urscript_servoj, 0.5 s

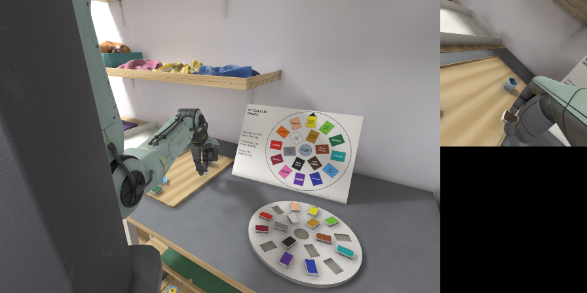R joints 22 1 96 -3 -60 6, 557 -181 57, 0 0 -100, 89 -45 0, 8, tips 20 36 148, 21 74 150, 8 52 80, -13 49 71. Torso joints 775. Base. Camera -204 -163 484, 91 -10 -40, -11 -99 0
servoj([0.3802, 0.0089, 1.6824, -0.0597, -1.0436, 0.0977])
rq_move(236)
set_thumb([0.020, 0.036, 0.148])
set_index([0.021, 0.074, 0.150])
set_middle([0.008, 0.052, 0.080])
set_ring([-0.013, 0.049, 0.071])
set_torso([0.775])
set_base([0.000, 0.000, 0.0000])

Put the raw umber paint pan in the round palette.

servoj([0.5689, -0.1208, 1.8848, -0.1170, -1.1266, 0.1974])
rq_move(255)
set_thumb([0.020, 0.044, 0.147])
set_index([0.022, 0.066, 0.148])
set_middle([0.008, 0.054, 0.075])
set_ring([-0.013, 0.051, 0.067])
set_base([0.000, 0.000, -0.0002])
